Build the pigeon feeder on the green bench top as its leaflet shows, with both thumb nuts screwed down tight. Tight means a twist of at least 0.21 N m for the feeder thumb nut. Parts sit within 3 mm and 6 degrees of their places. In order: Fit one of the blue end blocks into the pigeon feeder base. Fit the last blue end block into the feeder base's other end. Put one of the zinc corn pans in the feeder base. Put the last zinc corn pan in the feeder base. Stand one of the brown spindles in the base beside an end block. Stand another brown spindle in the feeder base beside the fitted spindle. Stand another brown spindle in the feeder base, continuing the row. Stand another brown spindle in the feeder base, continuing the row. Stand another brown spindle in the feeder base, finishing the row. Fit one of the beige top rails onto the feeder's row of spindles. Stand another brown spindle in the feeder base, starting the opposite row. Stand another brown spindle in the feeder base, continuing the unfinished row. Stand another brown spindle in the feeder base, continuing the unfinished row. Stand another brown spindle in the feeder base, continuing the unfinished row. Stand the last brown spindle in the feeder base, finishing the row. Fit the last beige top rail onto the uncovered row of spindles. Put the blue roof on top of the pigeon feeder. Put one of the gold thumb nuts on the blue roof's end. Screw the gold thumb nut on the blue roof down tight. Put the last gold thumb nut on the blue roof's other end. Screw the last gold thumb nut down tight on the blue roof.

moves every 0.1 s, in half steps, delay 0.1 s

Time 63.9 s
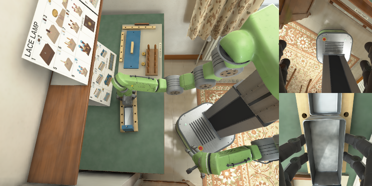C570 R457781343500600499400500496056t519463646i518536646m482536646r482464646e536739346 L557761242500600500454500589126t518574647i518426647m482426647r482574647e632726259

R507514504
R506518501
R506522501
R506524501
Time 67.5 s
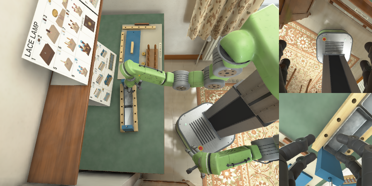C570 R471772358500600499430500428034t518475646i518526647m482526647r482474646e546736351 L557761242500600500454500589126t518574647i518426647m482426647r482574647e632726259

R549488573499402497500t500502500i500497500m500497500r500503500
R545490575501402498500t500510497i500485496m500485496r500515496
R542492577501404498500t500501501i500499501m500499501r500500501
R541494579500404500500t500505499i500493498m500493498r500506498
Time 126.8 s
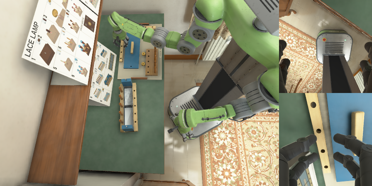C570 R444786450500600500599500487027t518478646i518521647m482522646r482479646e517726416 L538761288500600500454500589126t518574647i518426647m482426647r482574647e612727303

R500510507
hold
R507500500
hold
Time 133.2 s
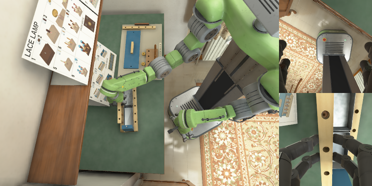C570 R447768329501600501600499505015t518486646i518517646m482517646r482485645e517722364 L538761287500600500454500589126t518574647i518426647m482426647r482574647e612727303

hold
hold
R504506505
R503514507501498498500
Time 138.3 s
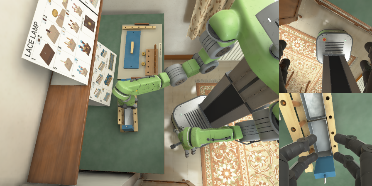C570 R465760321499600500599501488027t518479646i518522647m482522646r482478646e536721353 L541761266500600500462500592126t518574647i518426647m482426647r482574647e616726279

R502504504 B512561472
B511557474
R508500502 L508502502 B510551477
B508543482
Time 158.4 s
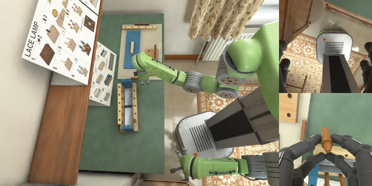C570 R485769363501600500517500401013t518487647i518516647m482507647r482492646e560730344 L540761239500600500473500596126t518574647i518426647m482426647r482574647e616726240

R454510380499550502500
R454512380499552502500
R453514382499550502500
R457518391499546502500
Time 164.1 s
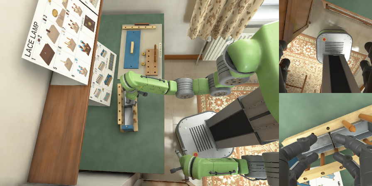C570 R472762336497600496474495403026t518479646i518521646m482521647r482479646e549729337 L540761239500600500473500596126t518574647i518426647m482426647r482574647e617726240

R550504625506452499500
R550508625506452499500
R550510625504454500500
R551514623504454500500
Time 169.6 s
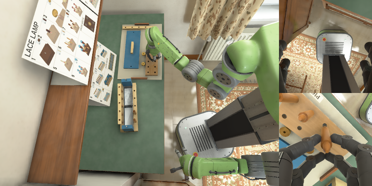C570 R502775410500600500562500421013t518486647i518516647m482505647r482492646e562729360 L540761239500600500473500596126t518574647i518426647m482426647r482574647e616727240

R467462416500558500500
R459476395498574499500
R452490383498584499500e464500464
R451500381498588499500e462498463
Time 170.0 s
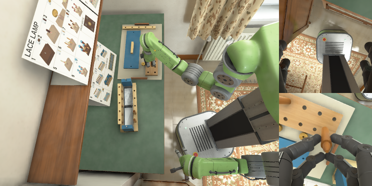C570 R494769394500600501526501403013t518486647i518516647m482505647r482492646e560729355 L540761239500600500473500596126t518574647i518426647m482426647r482574647e616727240

R452504379497588501500e459502463
R452508379497588501500e453506466
R452512379497588501500e447504467
R452514379498588499500
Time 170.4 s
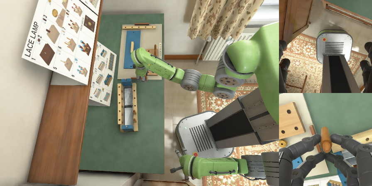C570 R482770367501600500457500410013t518486647i518516647m482505647r482492646e556730345 L540761239500600500473500596126t518574647i518426647m482426647r482574647e616727240

R453514382500588500500
R455516386499584502500
R461518399499574502500
R470516416499562502500
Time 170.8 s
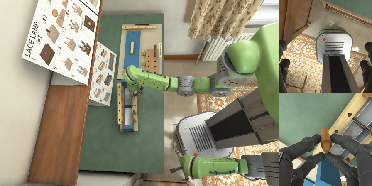C570 R472774344501600500415501448013t518486647i518516647m482505647r482492646e549734338 L540761239500600500473500596126t518574647i518426647m482426647r482574647e616727240

R480512441499546502500
R490510463499530502500
R499506483499514502500
R503500495
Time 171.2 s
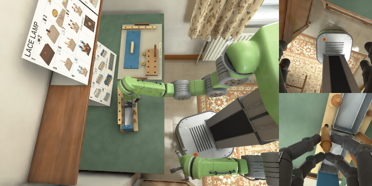C570 R468776335501600500405501470013t518486647i518516647m482505647r482492646e546736335 L540761239500600500473500596126t518574647i518426647m482426647r482574647e617727240

R507498500499500502500
R506498501
R506500501
R506504501500500504500
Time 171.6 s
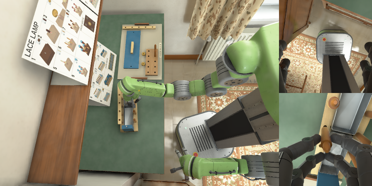C570 R468776335500600500405500470013t518486647i518516647m482505647r482492646e546736335 L540761239500600500473500596126t518574647i518426647m482426647r482574647e617727240

R508510502499500506500
R508516502
R506520501
R504522500
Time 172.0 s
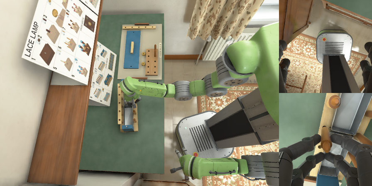C570 R468779335497600499405497470013t518486647i518516647m482505647r482492646e547739335 L540761239500600500473500596126t518574647i518426647m482426647r482574647e617727240

R504524500
R506514501
hold
hold
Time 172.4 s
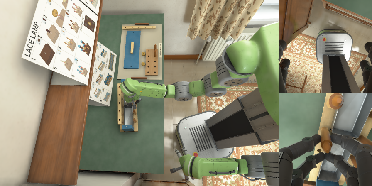C570 R467782335498600499405497470013t518486647i518516647m482505647r482492646e548741335 L540761239500600500473500596126t518574647i518426647m482426647r482574647e617727240

hold
hold
R504500500
Rt500501500i500499500m500499500r500501500
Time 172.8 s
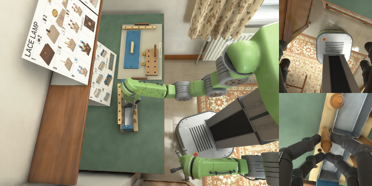C570 R467782335497600499405497470013t518486647i518516647m482505647r482492646e548741335 L540761239500600500473500596126t518574647i518426647m482426647r482574647e617727240

Rt500499500i500500501m500499500r500501500
Ri500501500m500501500r500499500
Rt500498500i500502500m500502500r500498500
Rt500498500i500503500m500503500r500497500
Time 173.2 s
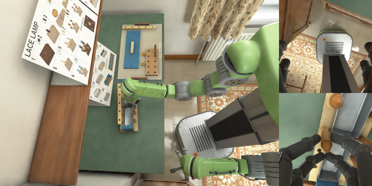C570 R467782335497600499405497470015t518485647i518516647m482506647r482491647e548741335 L540761239500600500473500596126t518574647i518426647m482426647r482574647e617727240

Rt500497500i500503500m500504500r500496500
Rt500495500i500505500m500513500r500491500
Rt500497500i500503500
Ri500501500r500494500
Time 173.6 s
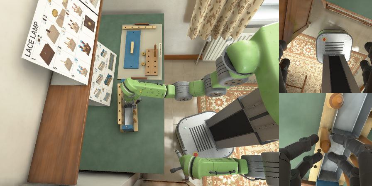C570 R467782335497600499405497470025t518480647i518521647m482516647r482483647e548741335 L540761239500600500473500596126t518574647i518426647m482426647r482574647e617727240

Rr500497500
R507490500
R507472500
R506454501
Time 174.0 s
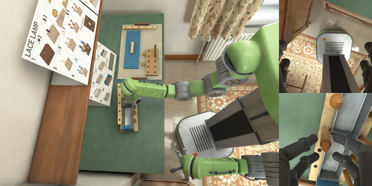C570 R468781335497600499405497470025t518480647i518521647m482520647r482480647e548741335 L540761239500600500473500596126t518574647i518426647m482426647r482574647e617727240

R508444502
R513440513501492498500t500499500m500501500r500499500
R519438530501480498500
R526446556501464498500
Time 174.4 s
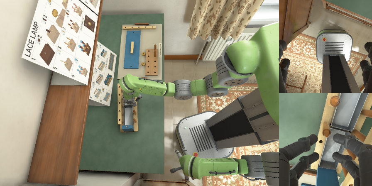C570 R469768337497600499407497464025t518479647i518521647m482520647r482480647e547733336 L540761239500600500473500596126t518574647i518426647m482426647r482574647e617726240

R536460586503446499500
R546476608503434499500
R550488618503426499500
R550498620503422499500
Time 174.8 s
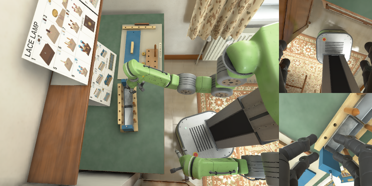C570 R475762354497600499426498433026t518479647i518521647m482521647r482479647e551727341 L540761239500600500473500596126t518574647i518426647m482426647r482574647e617726240

R549506622504420498500
R549510622504422498500
R550512620504422498500
R550512620503422499500
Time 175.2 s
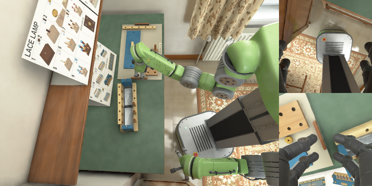C570 R484763379498600500472499404026t518479647i518521647m482521647r482479647e556724349 L540761239500600500473500596126t518574647i518426647m482426647r482574647e616727240

R550512620503422499500
R550514620503422499500
R552518617503422499500
R551522609503428499500
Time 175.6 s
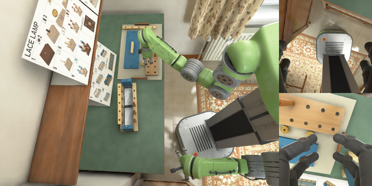C570 R494766404499600499527499404026t518479647i518521647m482521647r482479647e558720358 L540761239500600500473500596126t518574647i518426647m482426647r482574647e616727240

R546524594503438499500
R540522572503452499500
R531516549502466501500
R519510526502480501500
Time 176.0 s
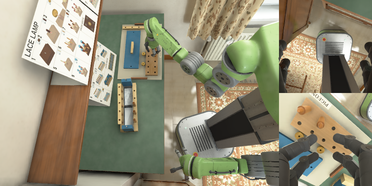C570 R503771423500600499564499423026t518479647i518521647m482521647r482479647e559718368 L540761239500600500473500596126t518574647i518426647m482426647r482574647e616727240

R511506509
hold
hold
hold
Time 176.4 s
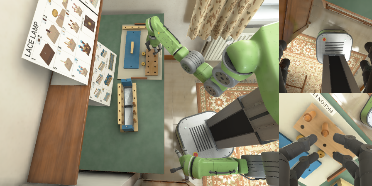C570 R504771424500600500567500426026t518479647i518521647m482521647r482479647e559718368 L540761239500600500473500596126t518574647i518426647m482426647r482574647e616727240

hold
R502518497
R502538497500498500500 L506504499
R502554497
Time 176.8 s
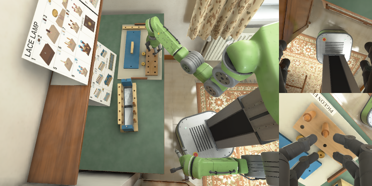C570 R503774424500600500567500426026t518479647i518521647m482521647r482479647e559719368 L540761239500600500473500596126t518574647i518426647m482426647r482574647e616727240

R504556498
R504548498
R504534498
R504516500
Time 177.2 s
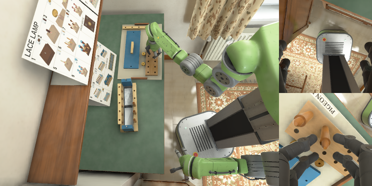C570 R503784424500600500568500426026t518479647i518521647m482521647r482479647e559724368 L540761239500600500473500596126t518574647i518426647m482426647r482574647e616727240

R506506499
hold
Rt500503500i500496500m500496500r500503500
Rt500505500i500494500m500494500r500506500
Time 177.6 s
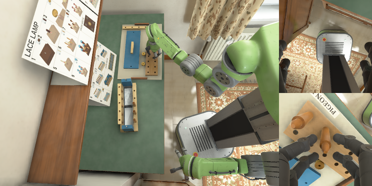C570 R503785424500600500568500426025t518479647i518521647m482521647r482479647e559725368 L540761239500600500473500596126t518574647i518426647m482426647r482574647e616727240

Rt500505500i500494500
Rt500505500i500494500m500494500r500506500
Rt500505500i500494500m500494500r500506500
Rt500501500i500498500m500494500r500506500
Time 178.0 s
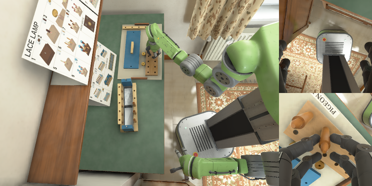C570 R503785424500600500568500426013t518485647i518515648m482513647r482487647e559725368 L540761239500600500473500596126t518574647i518426647m482426647r482574647e616727240

Ri500499499m500494500r500506500
Rm500494499r500506499
Rt500502499i500496498m500496499r500504499
Rt500503499i500495499m500499499r500501499
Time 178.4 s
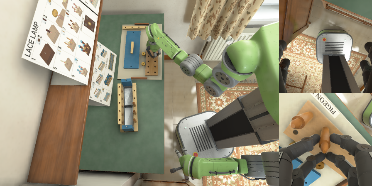C570 R503785424500600500568500426014t518485647i518515647m482507647r482493647e559725368 L540761239500600500473500596126t518574647i518426647m482426647r482574647e616727240

hold
hold
R504490498
R504482498
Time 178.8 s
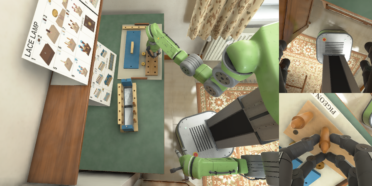C570 R503785424500600500568500426013t518485647i518514648m482507646r482493646e559725368 L540761239500600500473500596126t518574647i518426647m482426647r482574647e616727240

R504478498
R507478497
R505470496500502500500
R502460489500506500500
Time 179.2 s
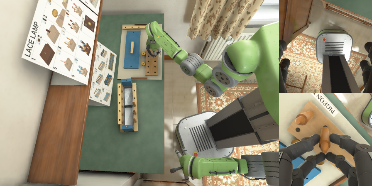C570 R503780424500600500568500426013t518485647i518514648m482507646r482493646e559723368 L540761239500600500473500596126t518574647i518426647m482426647r482574647e616727240

R491454469500522500500
R482450445500538500500
R471460417500558500500
R463474395500574500500
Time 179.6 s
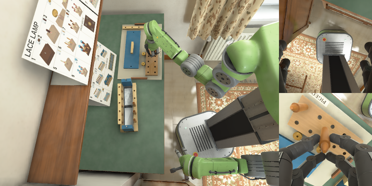C570 R499770414499600501547501412013t518485647i518514648m482507646r482493646e560721362 L540761239500600500473500596126t518574647i518426647m482426647r482574647e616727240

R459490380497584501500
R458498378497586501500
R456506377497588501500
R455508378497588501500
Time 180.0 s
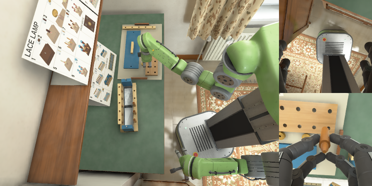C570 R491769393499600501497501400013t518485647i518514648m482507646r482493646e559725355 L540761238500600500473500596126t518574647i518426647m482426647r482574647e616727240

R455512378497590501500
R454514380497590501500
R449516384497588501500e440516468
R447518392497586501500
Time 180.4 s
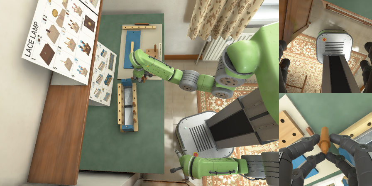C570 R480771369500600501438501421013t518485647i518514648m482507646r482493646e556731347 L540761239500600500473500596126t518574647i518426647m482426647r482574647e616727240

R452520407497576501500
R459518425499564502500
R470514449499546502500
R482508468499530502500
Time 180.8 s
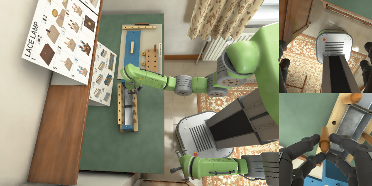C570 R469775351500600501408501461013t518485647i518514648m482507646r482493646e548734341 L540761238500600500473500596126t518574647i518426647m482426647r482574647e616727240

R493504484499514502500
hold
hold
hold
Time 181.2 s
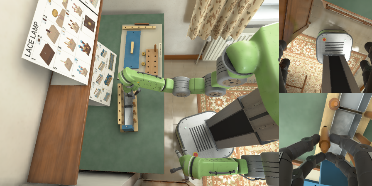C570 R467776348500600501405500470013t518485647i518514648m482507646r482493646e545735340 L540761239500600500473500596126t518574647i518426647m482426647r482574647e616727240

hold
hold
R506500501
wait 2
R506498501
hold
R506500501
R506506501
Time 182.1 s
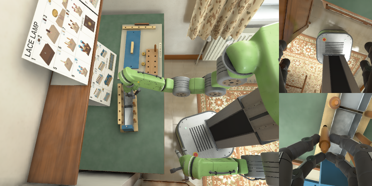C570 R467776348500600500405500470013t518485647i518514648m482507646r482493646e545735340 L540761239500600500473500596126t518574647i518426647m482426647r482574647e616727240

R505514503
R506518501498500499500
R504518500
R504520500
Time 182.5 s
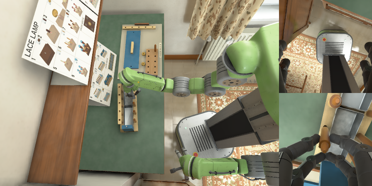C570 R467778349500600500405500470013t518485647i518514648m482507646r482493646e545736340 L540761239500600500473500596126t518574647i518426647m482426647r482574647e616727240

R507522500
R507514500
hold
hold
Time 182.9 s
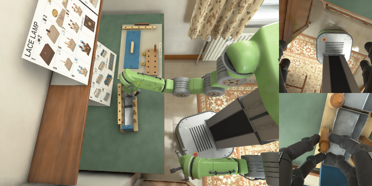C570 R467782349500600500405500470013t518485647i518514648m482507646r482493646e546738340 L540761239500600500473500596126t518574647i518426647m482426647r482574647e616727240

hold
R506500501t500501500i500498499
Rt500501500i500499500
Rt500499500i500501500m500501500r500499500
Rt500498500i500502500m500502500r500498500
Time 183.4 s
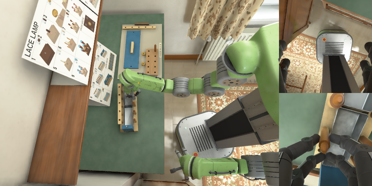C570 R467782349500600500405500470013t518484647i518514648m482507646r482493646e546738340 L540761239500600500473500596126t518574647i518426647m482426647r482574647e616727240

Rt500497500i500503500m500503500r500497500
Rt500497500i500503500m500504500r500496500
Rt500495499i500506499m500510500r500490500
Rt500498499i500504499m500510500r500490500
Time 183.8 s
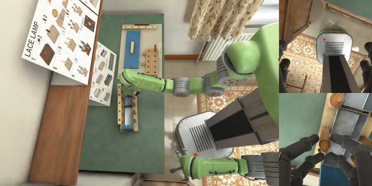C570 R467782349500600500405500470020t518481647i518517648m482511646r482489646e546738340 L540761239500600500473500596126t518574647i518426647m482426647r482574647e616727240

hold
Rt500501500
R507490500
R507472500
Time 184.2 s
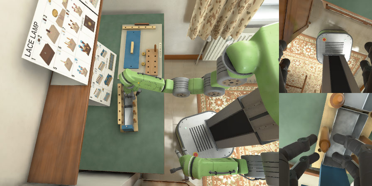C570 R467782349500600500405500470025t518479646i518520647m482520646r482480646e546738340 L540761239500600500473500596126t518574647i518426647m482426647r482574647e616727240

R507454500
R506444501
R510440511500496500500t500499500m500501500r500499500
R515436528500490500500
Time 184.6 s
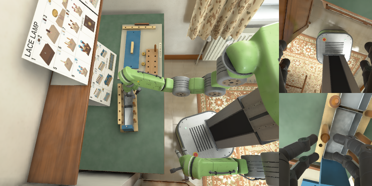C570 R467773349500600500405500470025t518480647i518521647m482520646r482480646e545732341 L540761239500600500473500596126t518574647i518426647m482426647r482574647e616727240

R526444556501480498500
R536454586501468498500
R547470607501460498500
R550482618501456498500
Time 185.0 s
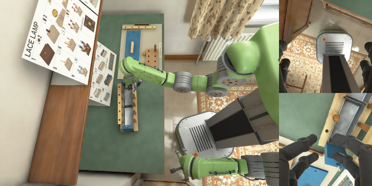C570 R471763359500600500410500457025t518479647i518521647m482521646r482479646e546726344 L540761238500600500473500596126t518574647i518426647m482426647r482574647e616727240

R551494619501454498500
R553500620501454498500
R551502619501454498500
R551502619501454498500
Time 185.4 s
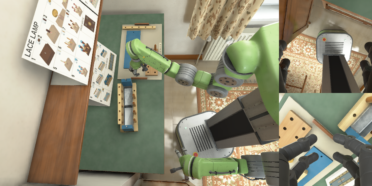C570 R481761387500600500431500428025t518479647i518521647m482521646r482479646e551721355 L540761239500600500473500596126t518574647i518426647m482426647r482574647e616727240

R551506619503454499500
R551510619503454499500
R552514617503454499500
R554518615501454498500
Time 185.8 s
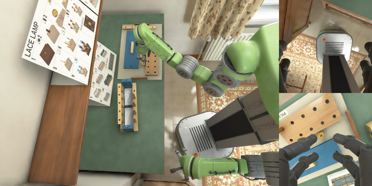C570 R490762408501600500454501411025t518479647i518521647m482521646r482479646e553719363 L540761239500600500473500596126t518574647i518426647m482426647r482574647e616727240

R551524609500456500500
R547530599501458503500
R540534576501466503500
R530530551501476503500
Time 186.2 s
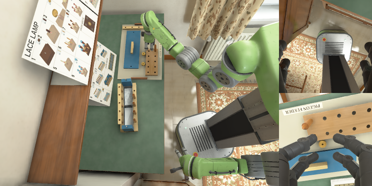C570 R499767431501600499484499401025t518479647i518521647m482521646r482479646e554717375 L540761239500600500473500596126t518574647i518426647m482426647r482574647e616727240

R519520526502488501500
R509510508502496501500
hold
hold
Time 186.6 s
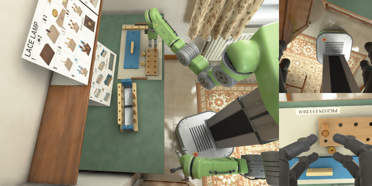C570 R503771439500600499495499400025t518479647i518521647m482521646r482479646e555717379 L540761239500600500473500596126t518574647i518426647m482426647r482574647e616727240

hold
hold
hold
R505498496
hold
